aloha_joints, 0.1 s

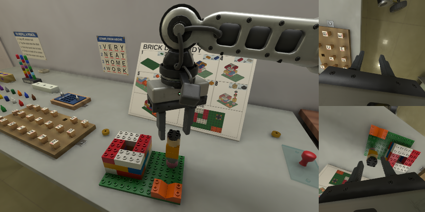R joints 111 21 -89 99 -69 95 -119, 391 -35 119, 0 0 -100, -30 95 0, 50. L joints 128 81 -103 112 -75 110 -86, 340 380 122, 0 0 -100, -87 50 0, 44. Torso joints 218. Base. Head 0 30. Camera 131 0 336, 87 0 -50, 0 -100 0
[2.228, 1.409, -1.803, 1.963, -1.305, 1.917, -1.505, 0.40, 1.942, 0.370, -1.559, 1.721, -1.204, 1.660, -2.078, 0.46, 0.218, 0.000, 0.000, 0.000, 0.000, 0.524]

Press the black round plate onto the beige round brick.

[2.229, 1.409, -1.802, 1.964, -1.304, 1.917, -1.504, 0.40, 1.986, 0.420, -1.520, 1.733, -1.156, 1.719, -2.092, 0.46, 0.218, 0.000, 0.000, 0.000, -0.002, 0.523]
